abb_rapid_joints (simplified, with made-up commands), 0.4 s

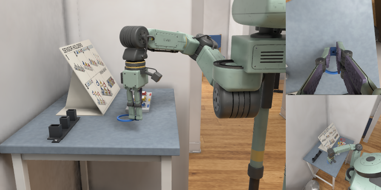R joints 85 105 -63 133 -60 98 -108, 520 -74 64, -1 0 -100, 32 95 0, 12. Torso joints 575. Base. Camera 420 823 369, 8 -96 -26, -100 -8 -2
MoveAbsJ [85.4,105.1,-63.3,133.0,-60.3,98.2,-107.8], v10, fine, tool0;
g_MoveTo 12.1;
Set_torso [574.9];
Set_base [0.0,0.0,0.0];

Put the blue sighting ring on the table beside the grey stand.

MoveAbsJ [93.3,111.1,-64.7,125.4,-58.1,96.8,-83.4], v200, fine, tool0;
g_MoveTo 0.3;
